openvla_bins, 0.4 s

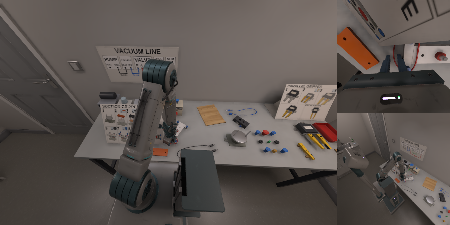R 7 224 834, 0 67 74, 52 -63 57, 20. Base. Head -87 48. Camera 789, 0 -66 -75

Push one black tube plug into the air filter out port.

128 131 132 128 128 128 46 128 128 128 128 128
